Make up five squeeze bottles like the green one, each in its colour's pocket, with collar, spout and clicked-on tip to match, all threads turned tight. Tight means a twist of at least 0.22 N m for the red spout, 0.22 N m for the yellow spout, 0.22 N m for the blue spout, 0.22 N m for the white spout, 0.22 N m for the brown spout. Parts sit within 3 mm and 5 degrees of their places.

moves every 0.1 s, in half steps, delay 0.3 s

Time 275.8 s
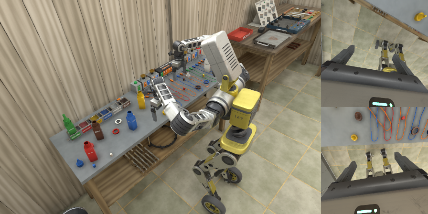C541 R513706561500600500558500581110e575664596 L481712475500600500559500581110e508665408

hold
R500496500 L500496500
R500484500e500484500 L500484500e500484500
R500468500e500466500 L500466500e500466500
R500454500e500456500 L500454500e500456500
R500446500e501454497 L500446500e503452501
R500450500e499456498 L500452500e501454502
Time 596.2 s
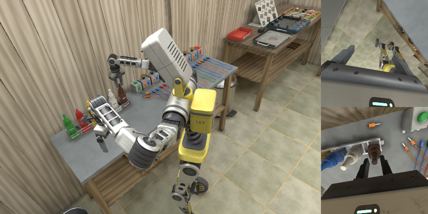C541 R401726574500600500570500571032e472687570 L427687407500600500528500596110e474640353

R503464501
R516442505500504500500
R535434510500510500500
R564462522501520502500e558486555
R587502530500526500500e590494572
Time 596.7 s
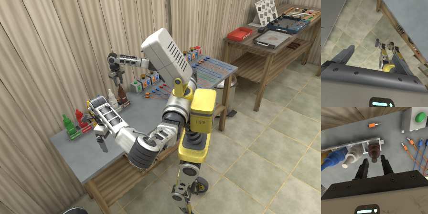C541 R402721575500600500570500571036e472684571 L427687407500600500528500596110e474640353

R598530533499532498500e601508568
R596538529497534499500
R596542529497536499500
R594538530500538500500
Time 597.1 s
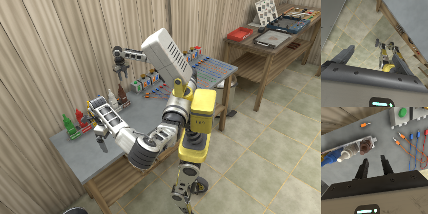C541 R414715579499600501579500562036e483682580 L427687407500600500528500596110e474640353

R596538529500538500500
R594538530499540498500
R594538530499540498500
R594538530499540498500
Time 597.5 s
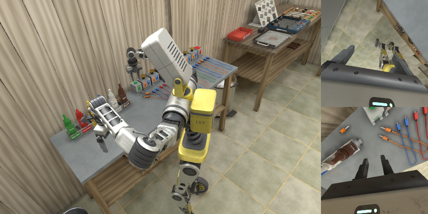C541 R434723585499600500592501538036e505686590 L427687407500600500528500596110e474640353

R594538530498542501500
R594538530500542500500
R594538530499540498500
R594538530499540498500
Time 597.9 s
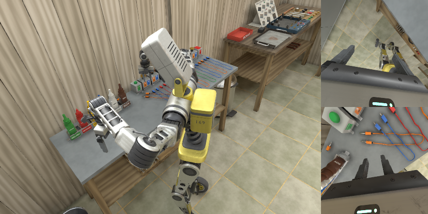C541 R455731592500600500600500509036e527685593 L427687407500600500528500596110e474640353

R594536530500540500500
R594536530500540500500
R594536530500540500500
R593538529500538500500
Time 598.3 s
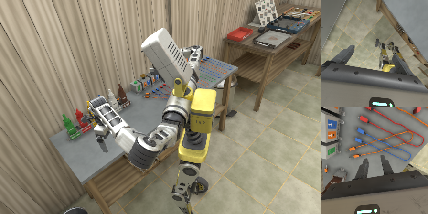C541 R478741599500600500597500475036e551676588 L427687407500600500528500596110e474640353

R594538530500536500500
R594538530500534500500e543478470
R592538530500532500500e537486473
R585538526500530500500
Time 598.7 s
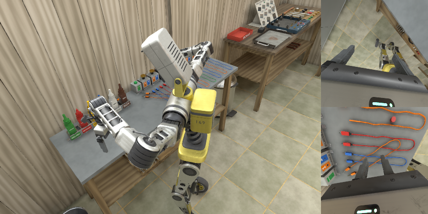C541 R496748604499600500587501451036e561670583 L427687407500600500528500596110e474640353

R570540523500524500500
R550540516499516498500
R528532510499510498500
R511522503500504500500
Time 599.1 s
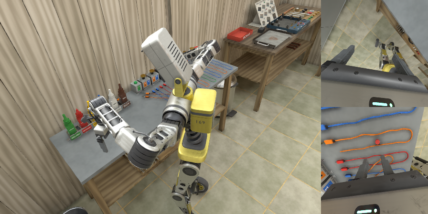C541 R515756611499600500572501431036e569666577 L427687407500600500528500596110e474640353

R503512501
hold
hold
hold
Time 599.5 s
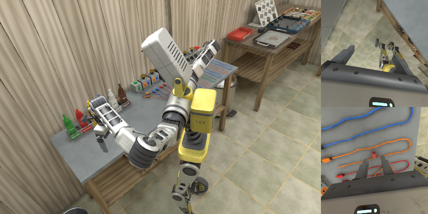C541 R523763613499600500566500425036e569666577 L427687407500600500528500596110e474640353

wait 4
R498510501
R496524500
R496536500
R498540501
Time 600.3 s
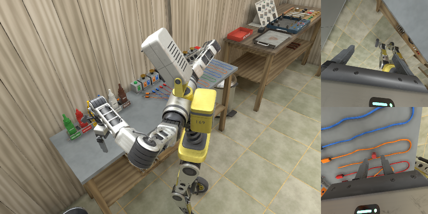C541 R523764613499600500566500425036e569666577 L427687407500600500528500596110e474640353

R501534502
R502522499
R502510499501500497500
hold
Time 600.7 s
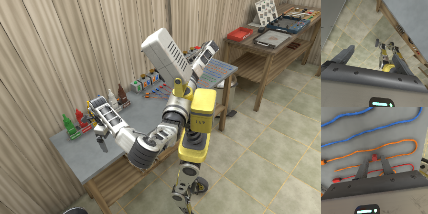C541 R522770613499600500566500425036e566668580 L427687407500600500528500596110e474640353

R498498501500500500500
hold
R500500500500500500464
hold
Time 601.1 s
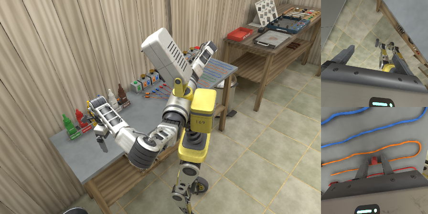C541 R522773613501600500566500425036e564669581 L427687407500600500528500596110e474640353

hold
R500500500
hold
hold
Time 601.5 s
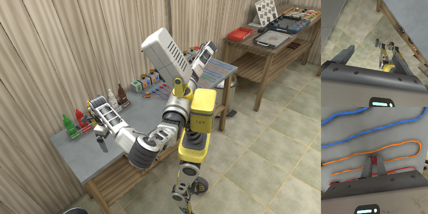C541 R522773613500600500566500425015e564669581 L427687407500600500528500596110e474640353

R500484500
R500466500
R498438501
R497414504e535478469
R497400506500498500500
R493398508500496500500
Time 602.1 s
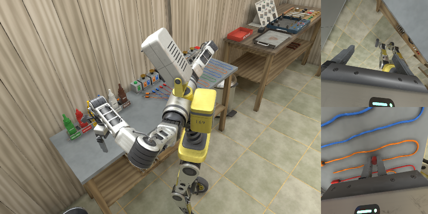C541 R522770613500600500566500425015e566668580 L427687407500600500528500596110e474640353

R488396511500492500500
R485398515498488501500
R480400522498486501500
R477404529500486500500e490504510
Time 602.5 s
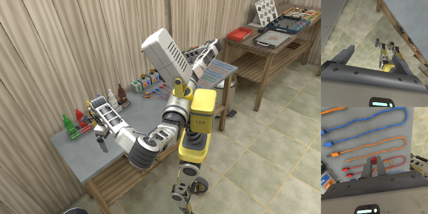C541 R521747615500600501568500427015e573662573 L427687407500600500528500596110e474640353

R471410534499488498500
R466418537500488500500
R467434536500490500500
R472452532500492500500
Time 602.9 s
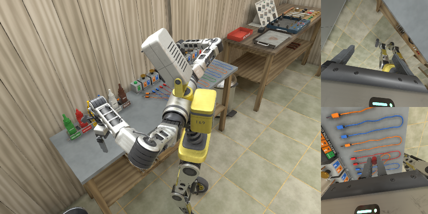C541 R517725620500600500575500434015e571662574 L427687407500600500528500596110e474640353

R480478522
R489498513
hold
R498502501
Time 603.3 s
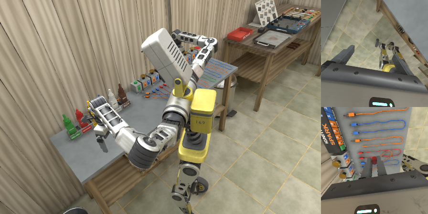C541 R510712627500600500579500439015e564664580 L427687407500600500528500596110e474640353

hold
hold
B500500502
B500500508
B500500516
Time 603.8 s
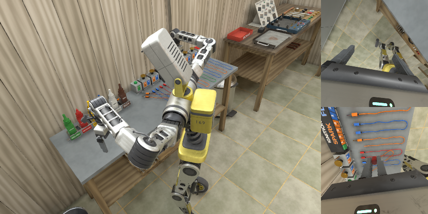C541 R509713628500600500579500439015e564664580 L427687407500600500528500596110e474640353

B500500525
R497500499 B500500533
L501500497 B500500541
B500500549
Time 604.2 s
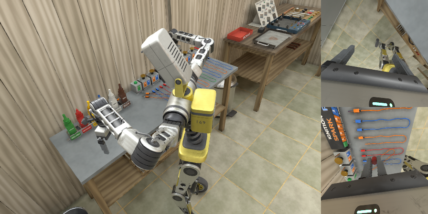C541 R502713627500600500582500443015e558664582 L429687403500600500524500597110e479640351

R498500501 B500500556
B500500562
B500500567
B500500572
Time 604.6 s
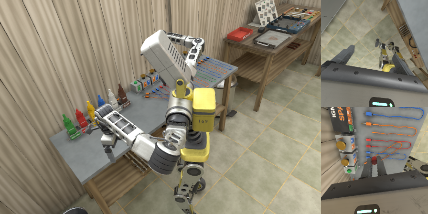C541 R478713623500600500589500455015e540664586 L439687390500600500510500599110e495640346

R499500498 B500500576
L502500499 B500500579
B500500581
B500500582
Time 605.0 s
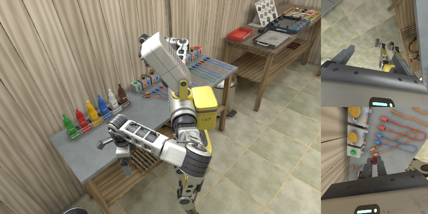C541 R445713610500600500597500475015e513665588 L456687374500600500489500599110e520640343

B500500583
B500500583
B500500581
B500500578
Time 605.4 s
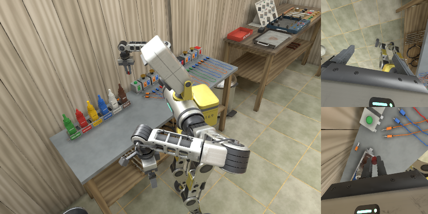C541 R415713590500600500600500496015e490665584 L476687362500600500468500595110e542641345

B500500575
B500500572
B500500567
B500500561
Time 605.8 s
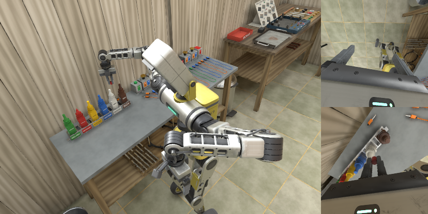C541 R387713560500600500598500520015e462665573 L501687354500600500446500584110e570641353

R501500502 L498500501 B500500554
B500500548
B500500541
B500500533
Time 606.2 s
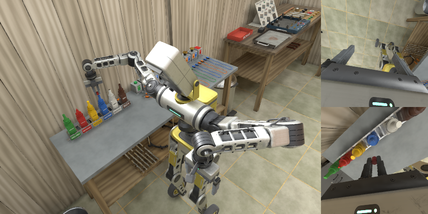C541 R371713532500600500592500539015e440665558 L523687352500600500431500572110e591641365

R501500502 B500500524
B500500515
R500500504 L497500499 B500500507
B507500494
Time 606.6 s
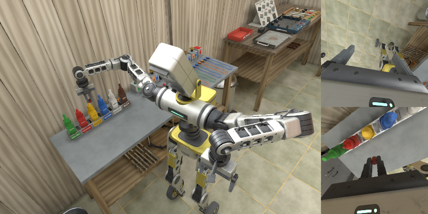C541 R363713514500600500587500550015e428664546 L536687353500600500422500563110e604640376

R500500500 B522500478
B538499463
R495502496 B546498456
L494502497 B544498457
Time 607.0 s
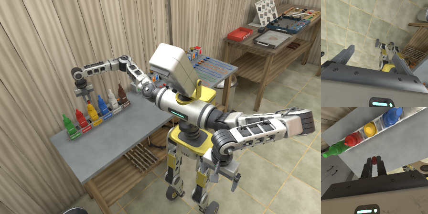C541 R363713514500600500587500550015e427664545 L535687352500600499422500563110e604640376

L499498503 B534499467
B517500483
R502498499 L506498503
hold
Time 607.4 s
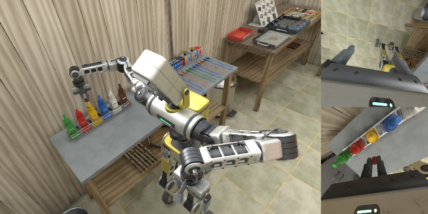C541 R357713519500600500592500539015e426664542 L507688337500600500431500572110e581640354

L504500503
hold
R499502498
hold
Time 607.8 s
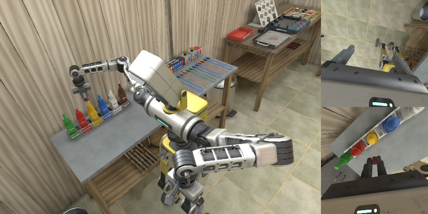C541 R357713520500600500593500537015e426664542 L505687336500600500432500573110e576640349

hold
hold
R497488499
R489476497500496500500
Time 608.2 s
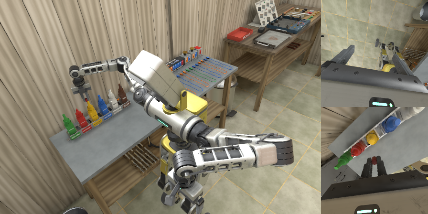C541 R357713519500600500593500537015e426664542 L505687336500600500432500573110e576640349

R462480489500478500500
R438494482500458500500
R429516479502446499500
R436530483500444500500
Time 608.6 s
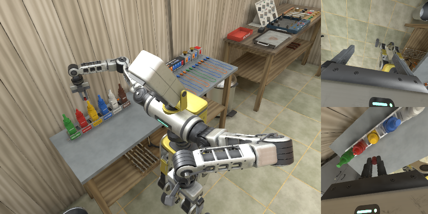C541 R355710519500600500592500540015e425665541 L505687336500600500432500573110e576640349

R448536485500450500500
R464536488501462502500
R478530494501478502500
R490520499
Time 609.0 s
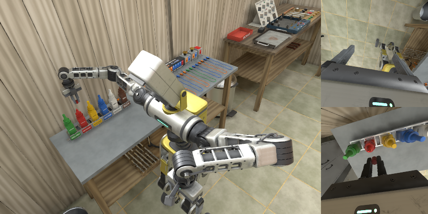C541 R340714515501600499567500574015e408677531 L505687336500600500432500573110e576640349

hold
hold
hold
hold
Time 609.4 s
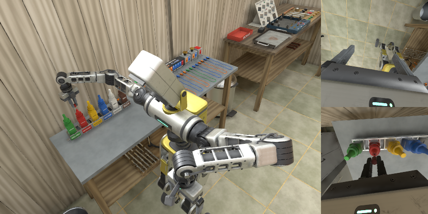C541 R337719514500600500559500581015e406679529 L505687336500600500432500573110e576640349

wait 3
R501510502
R501518502
R501518502
R500514500
hold
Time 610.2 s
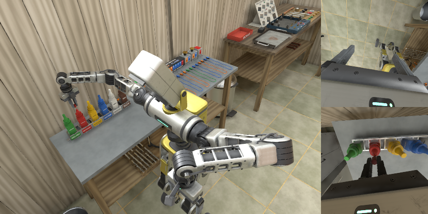C541 R337720514500600500559500580015e407678530 L505687336500600500432500573110e576640349

hold
R500500500
hold
hold
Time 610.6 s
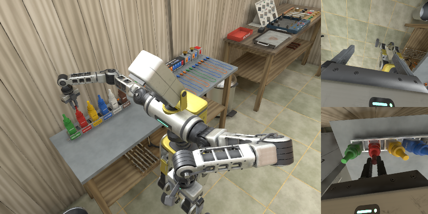C541 R338723514500600500560500580015e407678530 L505687336500600500432500573110e576640349

R500502500
R500504500
R500506500
R500510500
R500518500
R500524500
R500532500
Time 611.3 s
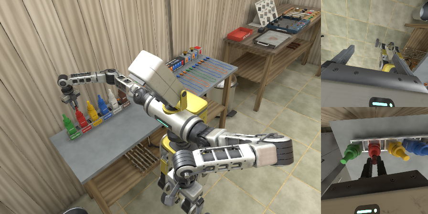C541 R338724514500600500560500580015e407678530 L505687336500600500432500573110e576640349

R500536500
R500536500
R500536500
hold
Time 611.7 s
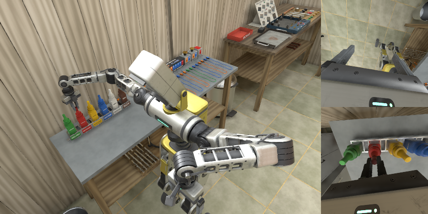C541 R338726514498600499560501580015e408677531 L505687335500600500432500573110e576640349

hold
R500514500
R500502500501500497518
R500500500501500497500
hold
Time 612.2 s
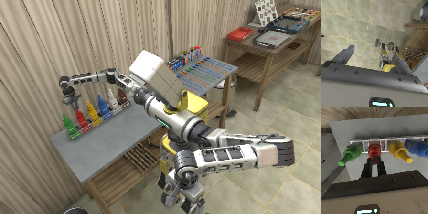C541 R338727514498600500560501580015e408677531 L505688335500600500432500573110e576640349

hold
hold
hold
R500486500
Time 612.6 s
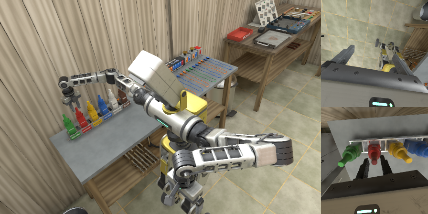C541 R338727514500600500560500580033e408677531 L505687336500600500432500573110e576640349

R504468500500500500540
R518446495500500500540
R531430490500500500540
R553428485500500500540
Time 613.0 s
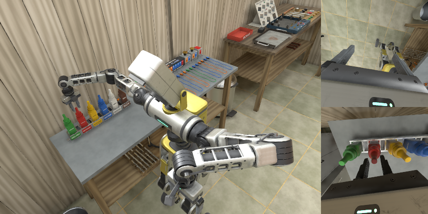C541 R338725514500600500560500580033e408677531 L505687336500600500432500573110e576640349

R571440479500500500536
R585456476
R590472473
R592484472e563474532
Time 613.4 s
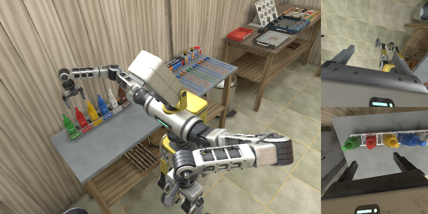C541 R348709511499600500560500580110e415670536 L505687336500600500432500573110e576640349

R589490474e557480526
R574500477
R557508483
R534514488
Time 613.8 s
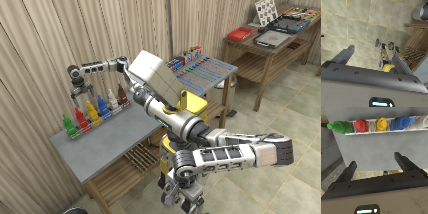C541 R367704505499600501560500580110e428663542 L505687336500600500432500573110e575640349

R516514496
hold
R502504499
hold
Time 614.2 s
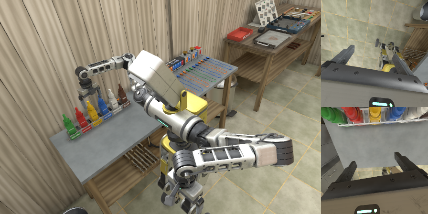C541 R376707502499600500560500580110e434661544 L505687336500600500432500573110e576640349

hold
hold
hold
hold
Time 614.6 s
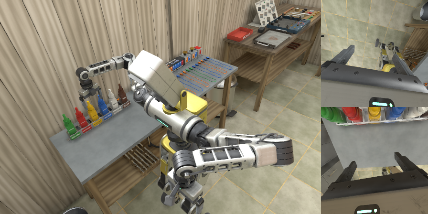C541 R376707502500600500560500580110e434661544 L505687336500600500432500573110e576640349

hold
hold
hold
hold
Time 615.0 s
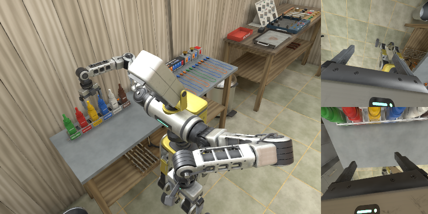C541 R376707502500600500560500580110e434661544 L505687336500600500432500573110e576640349

hold
hold
hold
hold
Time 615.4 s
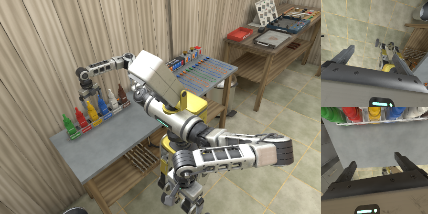C541 R376707502500600500560500580110e434661544 L505687336500600500432500573110e576640349

done
